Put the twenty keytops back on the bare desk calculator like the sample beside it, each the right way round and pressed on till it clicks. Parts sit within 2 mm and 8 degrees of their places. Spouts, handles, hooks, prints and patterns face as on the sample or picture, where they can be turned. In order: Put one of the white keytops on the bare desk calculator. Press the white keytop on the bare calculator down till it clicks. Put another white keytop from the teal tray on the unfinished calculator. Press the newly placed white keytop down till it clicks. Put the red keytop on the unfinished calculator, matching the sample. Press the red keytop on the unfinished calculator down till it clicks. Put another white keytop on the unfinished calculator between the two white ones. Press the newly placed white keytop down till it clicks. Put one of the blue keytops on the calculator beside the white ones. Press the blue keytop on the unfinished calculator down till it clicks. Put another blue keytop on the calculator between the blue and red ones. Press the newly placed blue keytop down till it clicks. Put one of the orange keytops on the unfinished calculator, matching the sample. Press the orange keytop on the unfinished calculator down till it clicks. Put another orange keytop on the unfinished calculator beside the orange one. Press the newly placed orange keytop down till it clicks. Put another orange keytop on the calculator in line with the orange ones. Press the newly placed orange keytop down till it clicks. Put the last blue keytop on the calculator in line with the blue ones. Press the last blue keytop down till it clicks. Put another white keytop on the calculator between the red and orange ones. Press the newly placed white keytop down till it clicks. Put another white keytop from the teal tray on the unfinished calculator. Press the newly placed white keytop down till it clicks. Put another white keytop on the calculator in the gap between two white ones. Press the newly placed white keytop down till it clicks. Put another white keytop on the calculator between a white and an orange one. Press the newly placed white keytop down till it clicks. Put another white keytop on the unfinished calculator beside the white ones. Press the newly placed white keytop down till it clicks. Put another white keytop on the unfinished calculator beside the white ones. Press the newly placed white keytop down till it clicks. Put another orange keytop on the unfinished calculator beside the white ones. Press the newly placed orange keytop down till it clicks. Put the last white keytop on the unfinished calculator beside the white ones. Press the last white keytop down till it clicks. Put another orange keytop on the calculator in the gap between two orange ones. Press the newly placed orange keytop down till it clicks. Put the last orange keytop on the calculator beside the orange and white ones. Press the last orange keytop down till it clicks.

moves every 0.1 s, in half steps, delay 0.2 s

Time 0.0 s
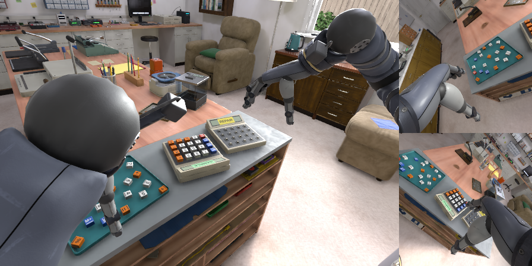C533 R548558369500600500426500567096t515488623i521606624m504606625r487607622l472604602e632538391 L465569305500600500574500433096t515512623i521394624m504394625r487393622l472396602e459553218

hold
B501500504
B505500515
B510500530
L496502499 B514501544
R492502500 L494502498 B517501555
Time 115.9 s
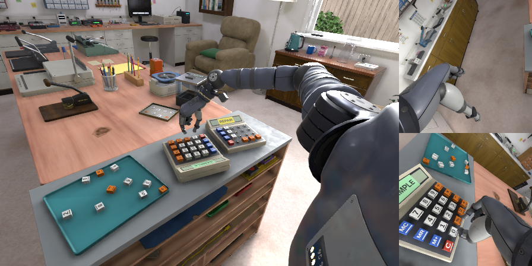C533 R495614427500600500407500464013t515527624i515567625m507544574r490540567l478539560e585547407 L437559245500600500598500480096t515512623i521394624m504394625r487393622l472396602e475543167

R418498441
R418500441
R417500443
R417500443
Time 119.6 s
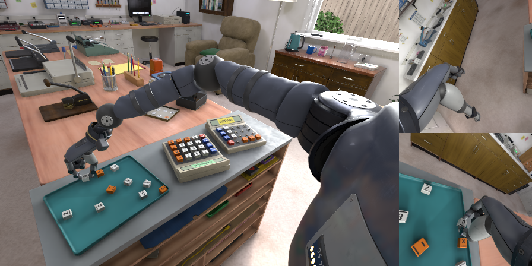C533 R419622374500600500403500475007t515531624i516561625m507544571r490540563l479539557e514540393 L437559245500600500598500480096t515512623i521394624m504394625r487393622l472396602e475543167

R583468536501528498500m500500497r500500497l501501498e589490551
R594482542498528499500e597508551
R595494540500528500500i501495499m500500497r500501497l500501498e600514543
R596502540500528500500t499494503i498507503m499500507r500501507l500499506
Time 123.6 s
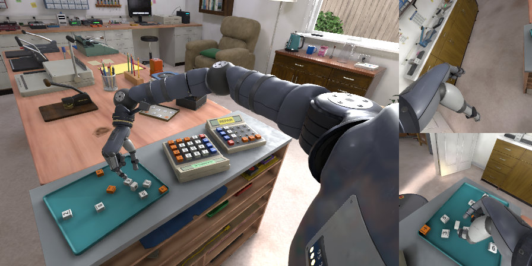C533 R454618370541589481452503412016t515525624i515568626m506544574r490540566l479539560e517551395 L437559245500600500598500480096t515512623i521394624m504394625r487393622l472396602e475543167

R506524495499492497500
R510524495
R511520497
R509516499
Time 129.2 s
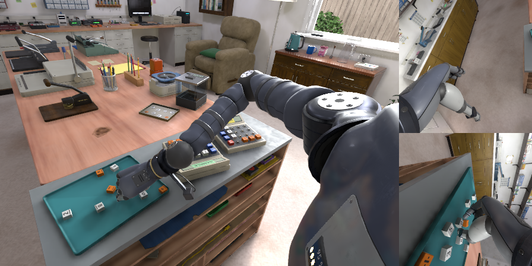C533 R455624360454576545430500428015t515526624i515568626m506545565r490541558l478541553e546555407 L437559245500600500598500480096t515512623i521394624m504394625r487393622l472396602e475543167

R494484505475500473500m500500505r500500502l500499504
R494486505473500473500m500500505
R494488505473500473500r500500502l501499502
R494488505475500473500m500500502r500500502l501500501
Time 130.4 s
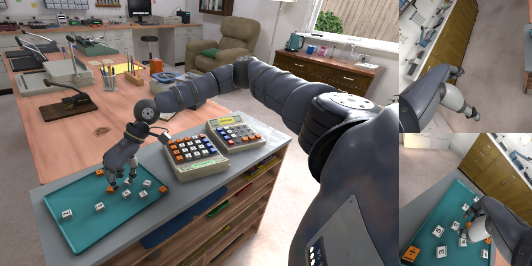C533 R453618361500600500431500428014t515527624i515568626m506543574r490540566l479539559e539546406 L437559245500600500598500480096t515512623i521394624m504394625r487393622l472396602e475543167

R500500500500492500500
R500500500500480500500
R501500498500470500500
R500500500500466500500
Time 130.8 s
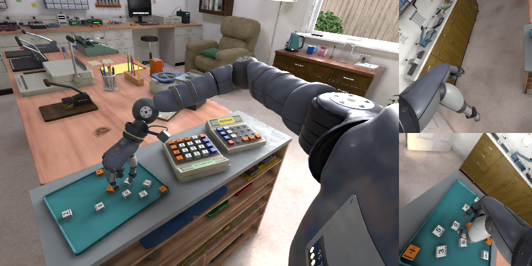C533 R453618361500600500436500423014t515527624i515568626m506543574r490540566l479539559e538547406 L437559245500600500598500480096t515512623i521394624m504394625r487393622l472396602e475543167

R500500500500464500500
R501500498500462500500e476504490
R500500500500462500500
R500500500502462501500
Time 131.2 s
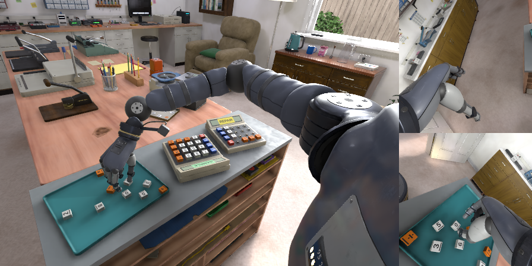C533 R453618361500600500462500408014t515527624i515568626m506543574r490540566l479539559e534549404 L437559245500600500598500480096t515512623i521394624m504394625r487393622l472396602e475543167

R502500501503462499500
R500498500500462500500
R500500500500462500500
R500500500500464500500e467500484
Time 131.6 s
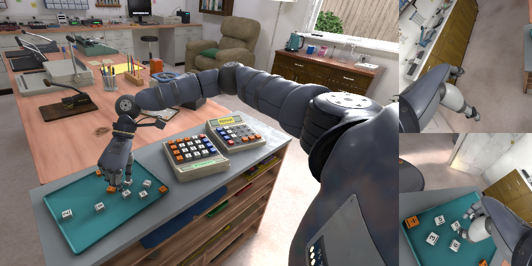C533 R454618361500600500486500401014t515527624i515568626m506543574r490540566l479539559e528550401 L437559245500600500598500480096t515512623i521394624m504394625r487393622l472396602e475543167

R501500498501464498500
R500500500501462498500
R500500500500462500500
R500500500500464500500
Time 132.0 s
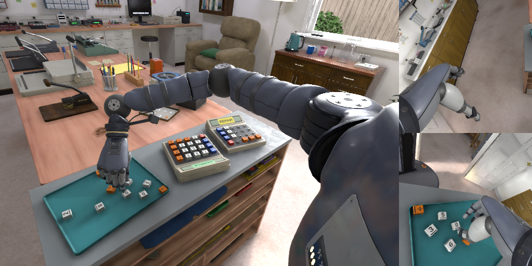C533 R454618361500600500518500402014t515527624i515568626m506543574r490540566l479539559e521551398 L437559245500600500598500480096t515512623i521394624m504394625r487393622l472396602e475543167

R502500501500464500500
R500500500500462500500e471496479
R500500500502462501500
R501500498503462499500
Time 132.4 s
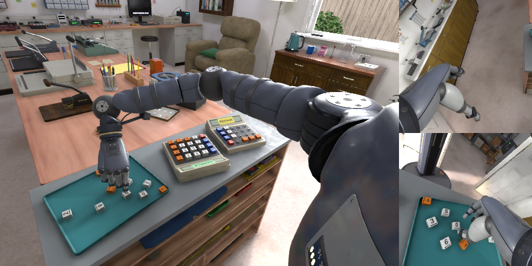C533 R454618361500600500545500410014t515527624i515568626m506543574r490540566l479539559e515551393 L437559245500600500598500480096t515512623i521394624m504394625r487393622l472396602e475543167

R501500498501464498500
R500500500500464500500
R500500500500468500500
R500498500500476500500
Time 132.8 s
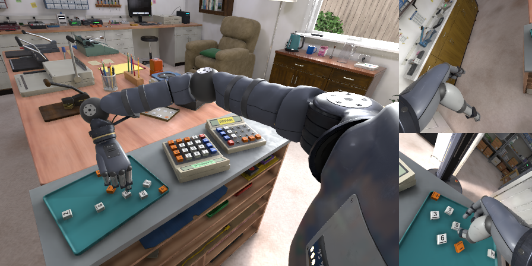C533 R454618361500600500567500426014t515527624i515568626m506543574r490540566l479539559e509552389 L437559245500600500598500480096t515512623i521394624m504394625r487393622l472396602e475543167

R500498500500486500500
hold
hold
R502512501
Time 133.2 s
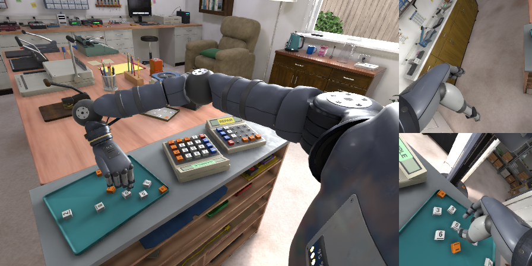C533 R454618361500600500574500432014t515527624i515568626m506543574r490540566l479539559e507552387 L437559245500600500598500480096t515512623i521394624m504394625r487393622l472396602e475543167

R502526501
R500536500e494508492
R500536500e492510491
R500528500
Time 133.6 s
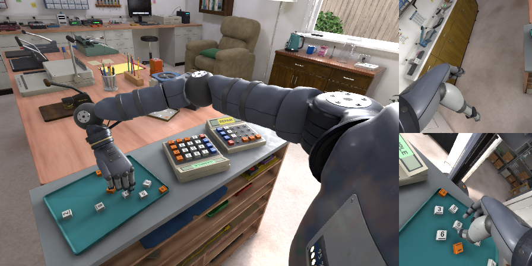C533 R454624361500600500573500432014t515527624i515568626m506543574r490540566l479539559e506553386 L437559245500600500598500480096t515512623i521394624m504394625r487393622l472396602e475543167

R500520500t500505500i500494500
R500512500
Rt500505500i500493500
Rt500502500i500495500
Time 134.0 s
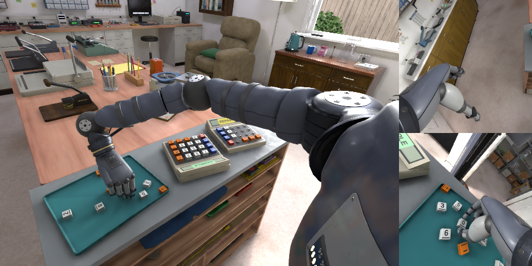C533 R454628361500600500573500432009t515530625i515564626m506543574r490540566l479539559e506555385 L437559245500600500598500480096t515512623i521394624m504394625r487393622l472396602e475543167

Rt501505499i501493498r500500499
Rt501511497i502488496m500500497r500500497l500500498
Rt502515495i503485494
Rt501515495m500500497r500500497l501500497
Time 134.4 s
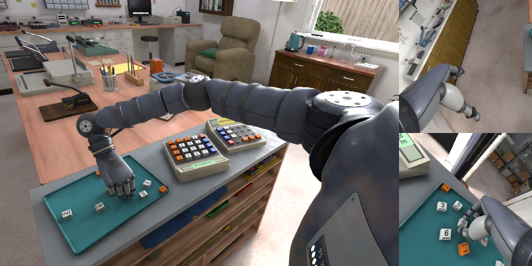C533 R454628361500600500573500432007t515530625i515561626m507544573r490540564l479539558e506555385 L437559245500600500598500480096t515512623i521394624m504394625r487393622l472396602e475543167

R500500500t501517495i502485495m500500497r500500497
Rt501516495m500500497l501501497
R500496500m500500497r500500497
R500492500500502500500
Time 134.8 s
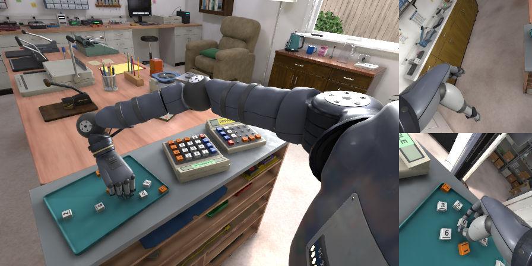C533 R454628361500600500573500432006t515531624i515561626m507544569r490540562l479539556e506556385 L437559245500600500598500480096t515512623i521394624m504394625r487393622l472396602e475543167

R500478500500510500500m500500497r500501497l500500498
R500466500500520500500
R505456504500530500500
R514452510500536500500m500500497r500501498l500501498
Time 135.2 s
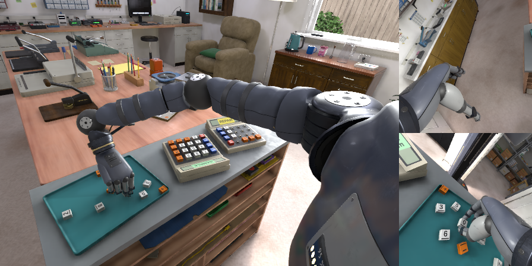C533 R454623361500600500568500427006t515531624i515561626m507544566r490540559l479540553e507554387 L437559245500600500598500480096t515512623i521394624m504394625r487393622l472396602e475543167

R524456518500540500500
R535468523500540500500e561478548
R540484527500538500500m500501499r500501499l500501499
R539494529498538499500
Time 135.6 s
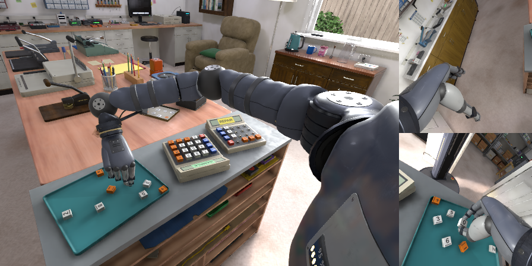C533 R458615364500600501544501410006t515531624i515561626m507544564r490541557l478541552e519549397 L437559245500600500598500480096t515512623i521394624m504394625r487393622l472396602e475543167

R537498528498540499500
R540500527500540500500r499501499
R540500527500538500500
R540500527500538500500
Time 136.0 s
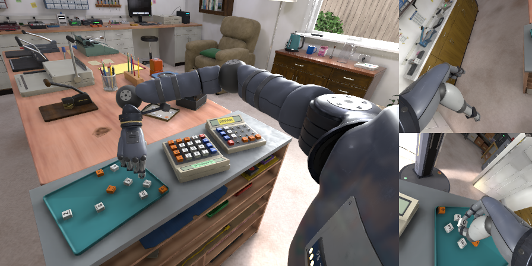C533 R467614370500600500516500401007t515531624i515561626m507545563r490542556l478542551e534548404 L437559245500600500598500480096t515512623i521394624m504394625r487393622l472396602e475544167

R540500527500538500500e569490519
R537500528500538500500
R537500528500538500500
R540500527500538500500
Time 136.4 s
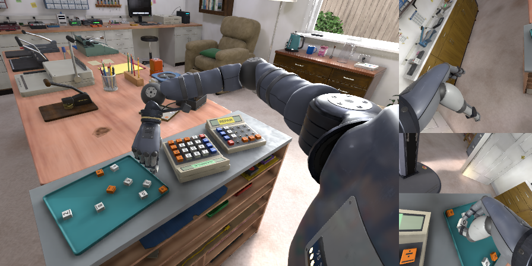C533 R475614376500600500488500401007t515531624i515561626m507545563r490543556l478542551e550547409 L437559245500600500598500480096t515512623i521394624m504394625r487393622l472396602e475543167

R540500527500540500500
R540500527500540500500
R540500527500538500500
R537500528500538500500
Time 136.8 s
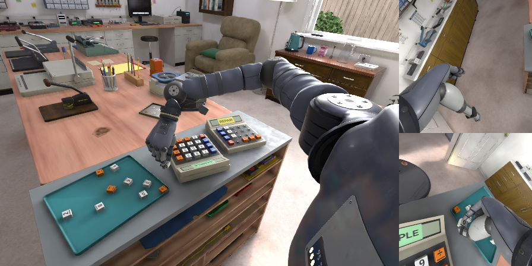C533 R484614382500600500459501409007t515531624i515561626m507545563r490543556l478542551e566546410 L437559245500600500598500480096t515512623i521394624m504394625r487393622l472396602e475544167

R537498528500538500500
R540498527500538500500
R540500527500538500500
R538500526500538500500
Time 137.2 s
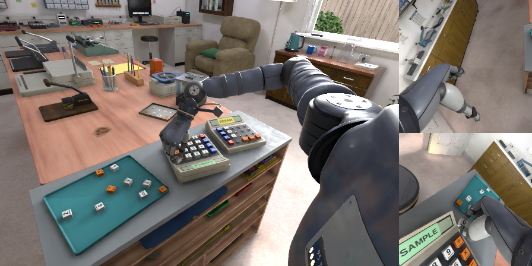C533 R492614388500600500435501424007t515531624i515561626m507545563r490543556l478542551e581545408 L437559245500600500598500480096t515512623i521394624m504394625r487393622l472396602e475544167

R538500526500538500500
R540500527500540500500
R539500529500540500500
R537500528500538500500
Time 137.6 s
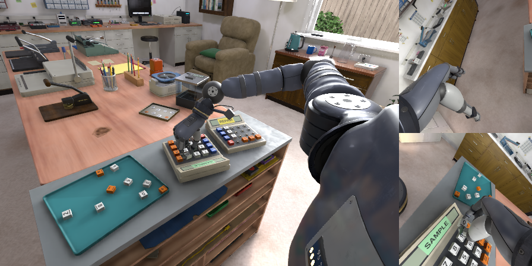C533 R502614395500600500413500450007t515531624i515561626m507545563r490543556l478542551e595543404 L437559245500600500598500480096t515512623i521394624m504394625r487393622l472396602e475544167

R538500526500538500500
R540500527500538500500e548492473
R540500527502538501500
R538500526502538501500
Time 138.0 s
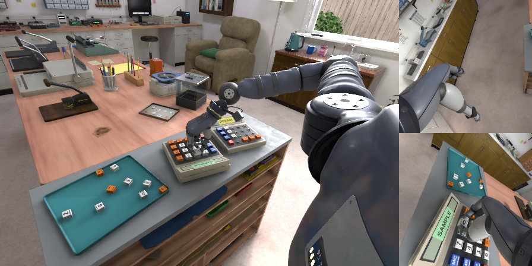C533 R510614401500600500403500477007t515531624i515561626m507545563r490543556l478542551e606540398 L437559245500600500598500480096t515512623i521394624m504394625r487393622l472396602e475543167

R538498526500538500500
R539498529500540500500
R539500529500540500500
R538500526500538500500
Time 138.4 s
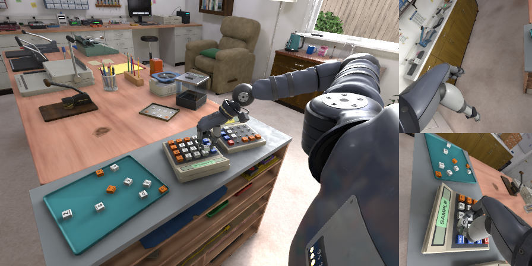C533 R519614407500600501400500506007t515531624i515561626m507545563r490543556l478542551e614536392 L437559245500600500598500480096t515512623i521394624m504394625r487393622l472396602e475543167

R538500526500538500500e531492474
R540500527500540500500
R539500529500540500500
R540500527500538500500
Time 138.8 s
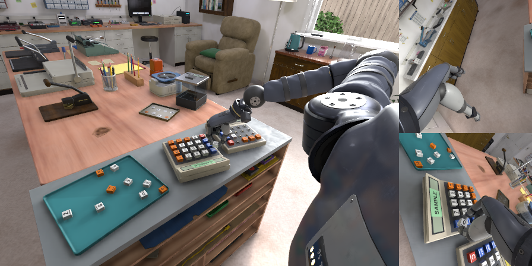C533 R527614413500600500406500535007t515531624i515561626m507545563r490543556l478542551e620534387 L437559245500600500598500480096t515512623i521394624m504394625r487393622l472396602e475543167

R538500526500538500500
R538500526500540500500
R537500528501540498500e526524477
R539500529501540498500e522530477
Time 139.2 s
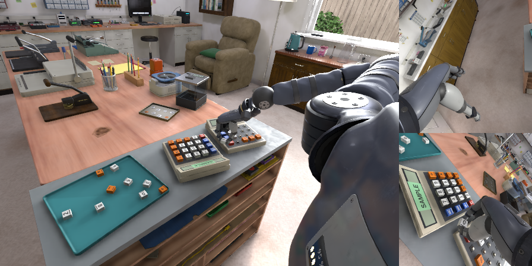C533 R534614418500600500418499557007t515531624i515561626m507545563r490543556l478542551e625536381 L437559245500600500598500480096t515512623i521394624m504394625r487393622l472396602e475543167

R540500527500538500500
R538500526500538500500
R538498526500538500500
R536500526500538500500
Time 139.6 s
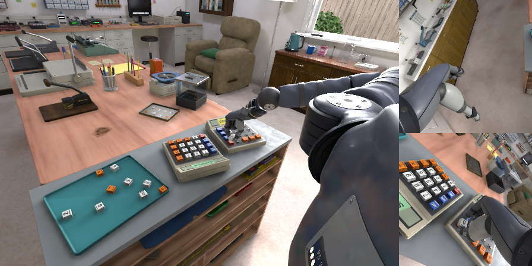C533 R544614425500600500441500581007t515531624i515561626m507545563r490543556l478542551e630541376 L437559245500600500598500480096t515512623i521394624m504394625r487393622l472396602e475543167

R528500519500534500500
R517500512501526498500
R506500506501514498500
hold
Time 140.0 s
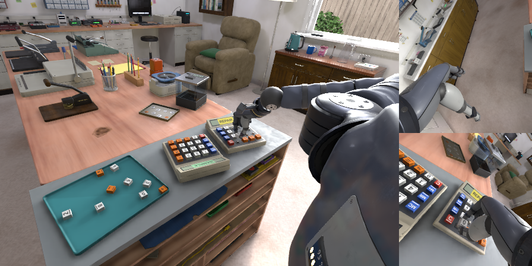C533 R549614428500600500460500591007t515531624i515561626m507545563r490543556l478542551e631544375 L437559245500600500598500480096t515512623i521394624m504394625r487393622l472396602e475543167

R500500500
hold
R501502498502500501500
R501512498509500505500e509524486 Le501500498
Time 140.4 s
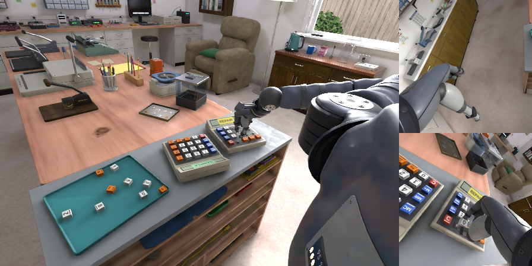C533 R549614429500600500461500592007t515531624i515561626m507545563r490543556l478542551e631544375 L437559245500600500598500480096t515512623i521394624m504394625r487393622l472396602e475543167

R501522496517500507500e513540477
R502524494520500508500e513530477
R502522494519500508500e509514484
R499516496511500505500e504506493
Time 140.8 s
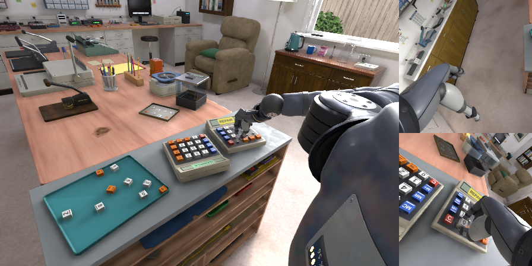C533 R549618428495599513462487591007t515531624i515561626m507545563r490543556l478542551e633549371 L437559245500600500598500480096t515512623i521394624m504394625r487393622l472396602e475543167

R500512500t502511497i502488496e497498503
R500508500t501504499i501496499e493488510
R502506501t500499500i500501500e495480511
R501502498t500498500i500502500e496486507
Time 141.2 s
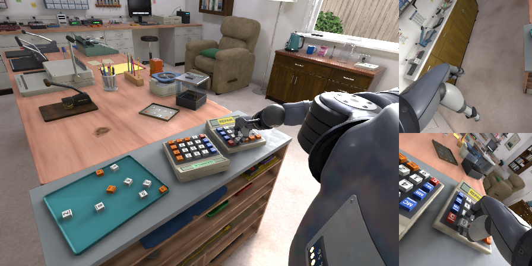C533 R549621428494599516462483591008t515531624i516562626m507545563r490543556l478542551e633549371 L437559245500600500598500480096t515512623i521394624m504394625r487393622l472396602e475543167

R501496498t499497500i499503500e493482508
R500486500496500499500t500496500i500504500e495472511
R499480504490500497500e492466512 Le498500499
R498480514t500499500i500503500m500500502r500499502l500499501
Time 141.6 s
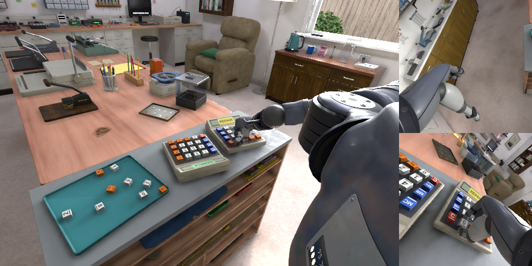C533 R549620428494599515462484591013t515528624i515565626m507545563r490543556l478542551e632544373 L437559245500600500598500480096t515512623i521394624m504394625r487393622l472396602e475543167

R497484524t500498500i500503500m500499506r500498506l501497503
R492488531t500490500i500510499r500499505l500499504
R488494532t500489500i500510499m499500506r500499503l500499503
R488500526m499500506r500500505l500501504
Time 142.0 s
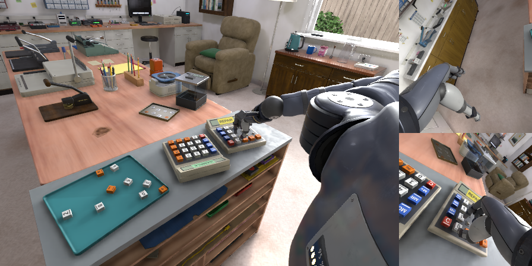C533 R548616433495599511462488592018t515524624i515570626m507544568r490541560l478540554e630540376 L437559245500600500598500480096t515512623i521394624m504394625r487393622l472396602e475543167

R492502519l501499505
R497510510r500500504
R499520502
R500528500
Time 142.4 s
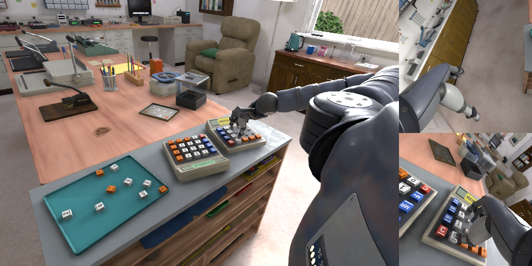C533 R546617437495599511462488592031t515515624i515578625m506544574r490541565l478539559e627540380 L437559245500600500598500480096t515512623i521394624m504394625r487393622l472396602e475543167

R503536499r500500501
R504540501
Rt502498501
R504524508t503496502
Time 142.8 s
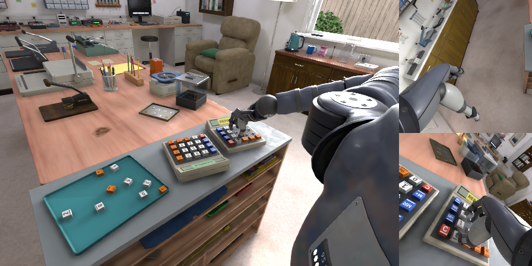C533 R546618436495599511462488592028t513518623i515578625m506544574r490540566l478539559e626541381 L437559243500600501598500480096t515512623i521394624m504394625r487393622l472396602e475543167

R503508509501502498500t503500502i500496500
R503492509491502495500t502508501i500489500
R498478506481500492500t501503500i500496500r500500499
R487474496487504494500t501509499i501492499m500500498r500500497l500500498
